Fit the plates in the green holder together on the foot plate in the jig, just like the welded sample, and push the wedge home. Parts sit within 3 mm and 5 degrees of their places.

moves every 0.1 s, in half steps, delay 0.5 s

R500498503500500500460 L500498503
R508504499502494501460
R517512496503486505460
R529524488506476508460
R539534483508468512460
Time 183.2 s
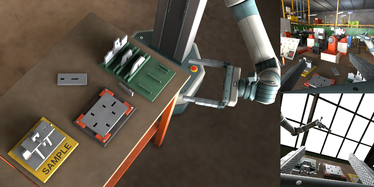C562 R457783525568507427429480432128e434843625 L562782420402507521519481596128e661832462

R547540480509460514481
R550544480511458515500
R551544478511456515500
R550546480512456516500
R548546478512456516500
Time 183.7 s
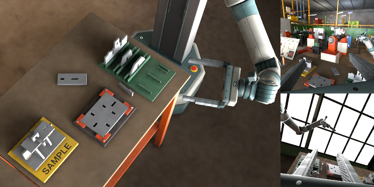C562 R460787524575512435438480424046e432842620 L561782420402507520519481596128e661832462

R547546480511456518500
R547544480510456516500e495476405
R547544480508456518500e493466414
R544546480508456518500e491458420
R543546482505456518500e489452421
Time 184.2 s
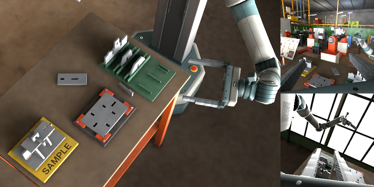C562 R469795519588523459463481409038e429839607 L561782420402507521519481596128e661832462

R541546480504456520500e492450421
R541544480503456518500e496450417
R540544479501456520500e502448416
R540546479501456520500e507450413
R538546478498456520500e511450414
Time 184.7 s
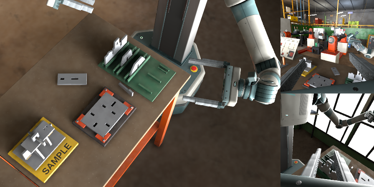C562 R480806514593537494499486401038e427831586 L562782420402507520519481596128e661832462

R538546478498456520500e517450411
R535544478497456519500e521448412
R534544477496456520500e527450412
R534544477496456520500e531446413
R534544477496456520500e533440414
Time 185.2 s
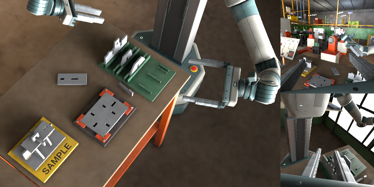C562 R488816509584548524533489406038e428821569 L562782420402507520519481596128e661832462

R532542475494458519500e533432417
R530542475494458519500e536428420
R526536480494464516500e535436430
R520528483497472513500e533452444
R512518489496482510500e525470463
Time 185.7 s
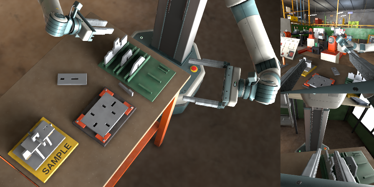C562 R496825504566559547562494422038e433811551 L562782420402507521519481596128e661832462

Re514482478
hold
R500500503
hold
hold
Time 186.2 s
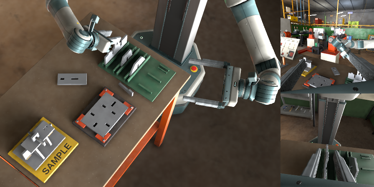C562 R501833499546566559579500439038e439799538 L562782420402507521519481596128e661832462

hold
hold
R500498506
R499496507
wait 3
R500502503
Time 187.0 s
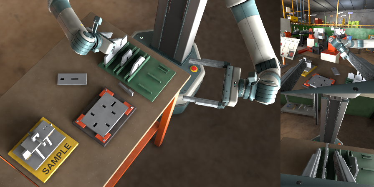C562 R501833499544567559580500440038e440798537 L562782420402507521519481596128e661832462

R505518507e500498500
R509536511e497492500
R512552516500498500500e496490502
R514558520e496492502
R513556519e496492502
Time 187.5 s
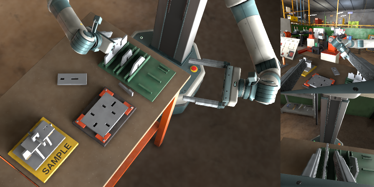C562 R501833499544567559580500440038e439798538 L562782420402507521519481596128e661832462

R511546518e495488503
R507532514e495484503
R503518508e497484500
R500510506e500488497
hold
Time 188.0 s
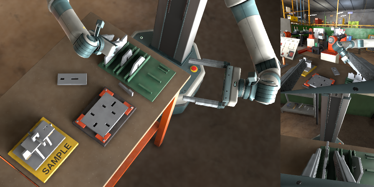C562 R504843502544567560581500441038e438797538 L562782420402507521519481596128e661832462

R500500503 L500498503
R500498503500500500462
hold
hold
hold
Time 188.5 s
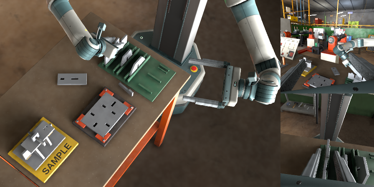C562 R504847503544567560581500441038e437794539 L562782420402507521519481596128e661832462

hold
R500498503498500499500
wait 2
R500472503
R500444500500502500500
R501414493500510500500
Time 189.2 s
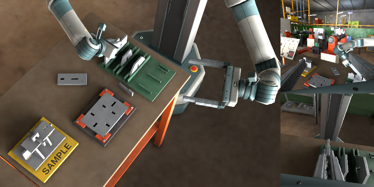C562 R505847503544567560580500441008e437794539 L562782420402507521519481596128e661831462

R502404483500522500500
R502414470500534500500
R500434460500542500500e479466521
R501450456501548498500e479474521
R501458453500550497500e476478527
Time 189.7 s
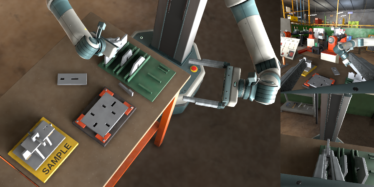C562 R504843503545567560580500440008e436791539 L562782420402507521519481596128e662832462

R500460455500550500500
R500460455500550500500
R500462455500550500500
R498462453498550499500
R497462452498550499500
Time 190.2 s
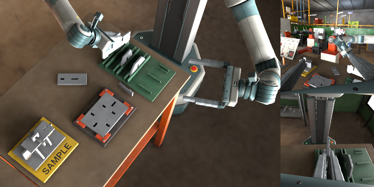C562 R505829495558567546562500421008e432784544 L562782420402507521519481596128e661832462

R497464452500550500500
R496468454501550498500
R496470454500550500500
R496474454500550500500e482478530
R494476452500550500500e485478527
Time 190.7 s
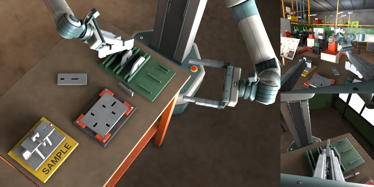C562 R505822485571567522530500405008e426780551 L562782420402507521519481596128e662832462

R493480454498548499500e486480525
R493482454498548499500e489476522
R493486454498550499500
R490488454501550498500
R490490454500550500500
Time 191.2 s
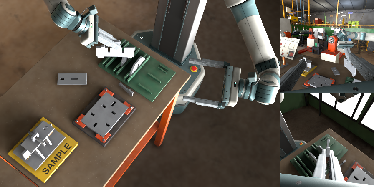C562 R505817475574567496495500400008e422776557 L562782420402507521519481596128e662832462

R489492455500548500500
R489494455500550500500
R487496457498550499500
R487498457500550500500
R487500457500550500500e521428482
